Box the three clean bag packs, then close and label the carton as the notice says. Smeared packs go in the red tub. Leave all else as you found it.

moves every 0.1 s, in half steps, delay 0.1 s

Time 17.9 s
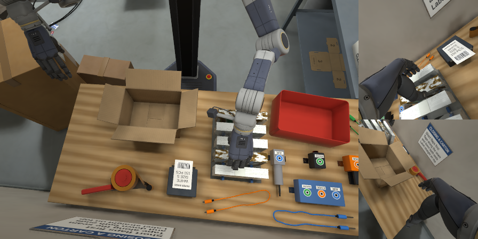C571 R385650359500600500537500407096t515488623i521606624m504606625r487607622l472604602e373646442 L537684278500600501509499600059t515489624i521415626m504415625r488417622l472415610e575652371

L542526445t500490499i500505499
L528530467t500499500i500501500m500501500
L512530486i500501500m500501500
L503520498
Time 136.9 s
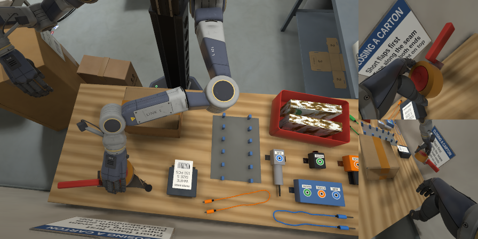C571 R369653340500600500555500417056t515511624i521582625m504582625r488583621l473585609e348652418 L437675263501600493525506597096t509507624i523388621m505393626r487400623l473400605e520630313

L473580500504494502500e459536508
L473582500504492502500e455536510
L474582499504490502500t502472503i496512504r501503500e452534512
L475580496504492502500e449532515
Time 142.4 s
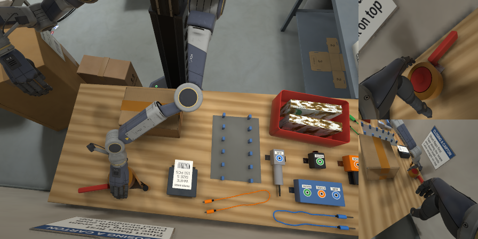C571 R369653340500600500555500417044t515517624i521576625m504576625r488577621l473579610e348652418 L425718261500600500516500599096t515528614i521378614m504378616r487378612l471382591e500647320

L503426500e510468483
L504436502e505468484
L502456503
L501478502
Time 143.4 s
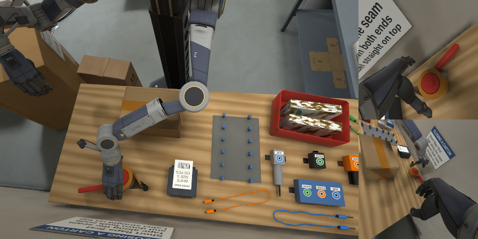C571 R369653340500600500555500417044t515517624i521576625m504576625r488577621l473579610e348652418 L425702261500600500516500599096t515528614i521379614m504378616r487378612l471382591e503640316

Lt502489507i495513508m501568480r501566492l504544515
Lt498487507i495513507m502563460r502575465l507573495
Lt500490505m500535464r502549453l506564465
Lt499494502m500511479r501516468l503532456
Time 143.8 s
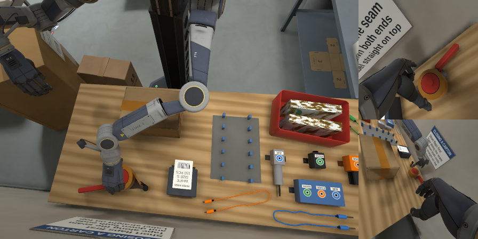C571 R369653340500600500555500417044t515517624i521576625m504576625r488577621l473579610e348652418 L425702261500600500516500599076t515514622i516393623m505454583r489457582l478455588e503640316

Lm501502493r500501487l501507474
Lm501501495r501501494l501501494
L507498503501498502500t500490502i500505502r501501495l501500496
L525494507506492505500t500482502i500511502
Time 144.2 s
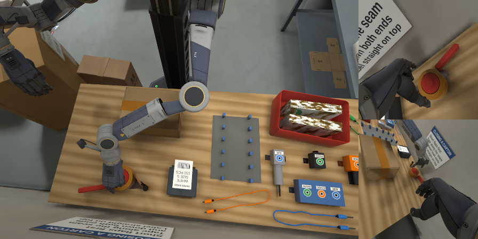C571 R369653340500600500555500417044t515517624i521576625m504576625r488577621l473579610e348652418 L425702261500600500516500599071t515511623i515394624m506456575r490459568l479462563e503640316

L545492512511484509500i500511501
L562490514517478513500t500489500i500512500
L572488517518474514500t500490500i500511500
L575486518517474517500t500487500i500512500
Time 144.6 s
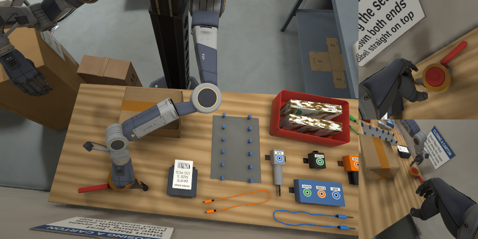C571 R369653340500600500555500417044t515517624i521576625m504576625r488577621l473579610e348652418 L435701263492599509503491600045t515493625i515410625m506456574r490460566l479461559e512642316

L573486519517474517500i500511500e571512510
L574486520519474516500t500498500i500510500e569510514
L576486519518474514500t500499500i500505500e566514519
L576486519519472516500t500501500i500501500e563518526
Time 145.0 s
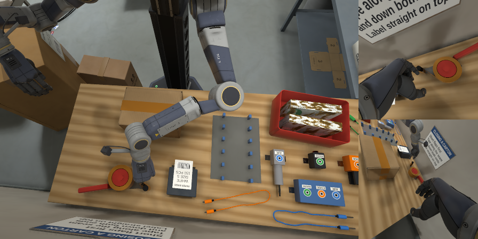C571 R369653340500600500555500417044t515517624i521576625m504576625r488577621l473579610e348652418 L451698268477595519485478596028t515483625i515424626m506456574r490460566l479461559e528646318

L573488519517472517500t501491499i501508499m500500499r500500499l500499499e561520530
L573488519516474515500t500498500i500502500m500500501r499500500l500499500
L573490519517474517500t501492499i501508499m500500499r500500499
L570492518517474517500t500502500i500497500m500500501r500500501l500500501
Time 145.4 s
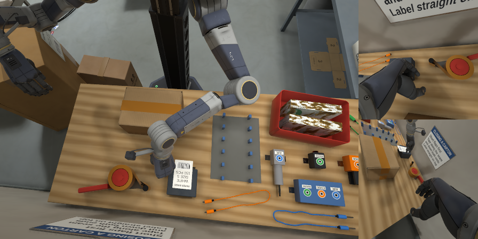C571 R369653340500600500555500417044t515517624i521576625m504576625r488577621l473579610e348652418 L466695272460589524469463588021t515479625i516428625m506456574r490460565l479461559e542650325

L567494518517474517500
L566494516517474517500e541516539
L563494516517474517500e538514539
L561498515517474517500e532518541
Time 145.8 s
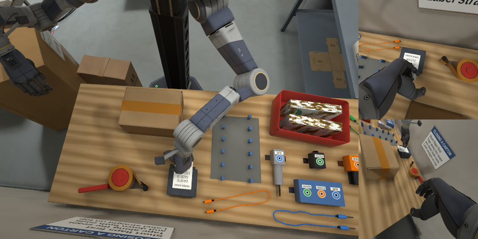C571 R369652340500600500555500417044t515517624i521576625m504576625r488577621l473579610e348652418 L480693275444579525459447574024t515480624i516426625m506456574r490460566l478461560e553655335

L558502515516474518500
L555504514516476518500
L551506512517476517500
L547508510519476519500
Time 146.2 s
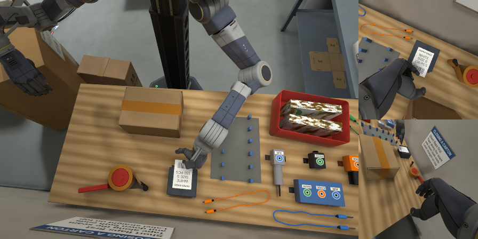C571 R369652340500600500555500417044t515517624i521576625m504576625r488577621l473579610e348652418 L492693278429567521454433558024t515480624i516426625m506456574r490460566l478461560e559661345

L544512510517476520500
L540514508517476520500
L535516507517476520500
L531520505518478521500e500514524
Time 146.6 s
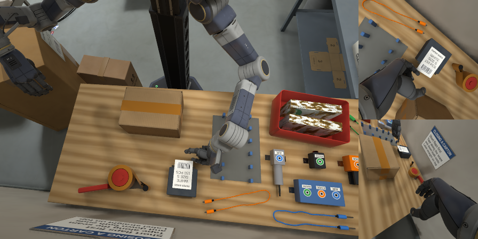C571 R369652340500600500555500417044t515517624i521576625m504576625r488577621l473579610e348652418 L500696279416553515456419540024t515480624i516426625m506456574r490460566l478461560e561666353

L527524503518478521500
L523528501518478521500
L518530501518478521500
L513534501516480523500
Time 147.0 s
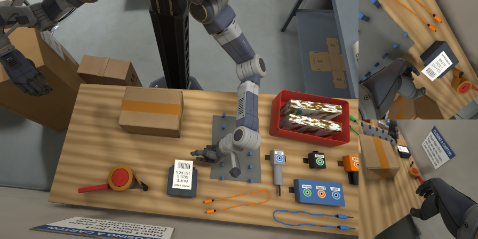C571 R369652340500600500555500417044t515517624i521576625m504576625r488577621l473579610e348652418 L506702279406534504467407518024t515480624i516426625m506456574r490460566l478461560e559670359

L508536497516480523500
L504538495518480521500
L501538494517482520500
L499528496511488515500
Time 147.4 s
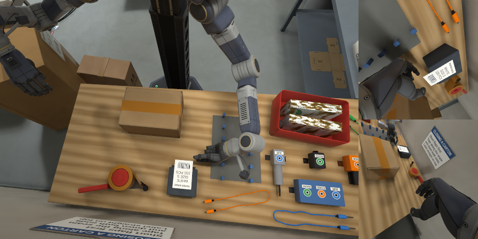C571 R369652340500600500555500417044t515517624i521576625m504576625r488577621l473579610e348652418 L507709277402518494482402502024t515480624i516426625m506456574r490460566l478461560e555674361

L499516498506492508500
L500506500502496503500
hold
hold
